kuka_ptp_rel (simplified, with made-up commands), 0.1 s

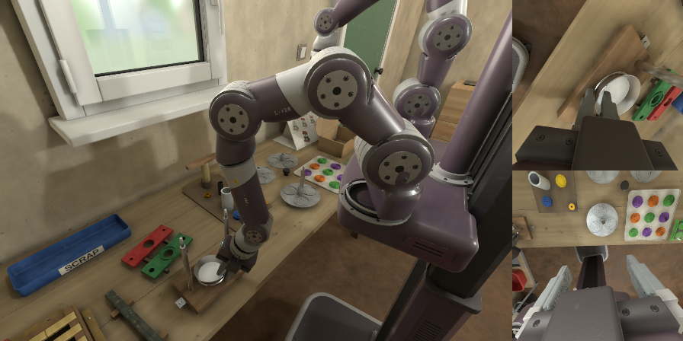R joints -12 -5 8 124 0 53 12, 323 -134 420, 0 0 -100, 0 -100 0, 94. L joints 23 45 53 97 -3 -40 91, 359 309 44, 40 13 -91, 84 34 42, 16. Torso joints 819. Base. Camera 41 639 666, 46 -71 -53, -83 -56 1

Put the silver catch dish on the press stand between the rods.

R: PTP_REL {A1 0.02, A2 -0.04, A3 0.01, A4 0.05, A5 0.00, A6 -0.03, A7 -0.02}
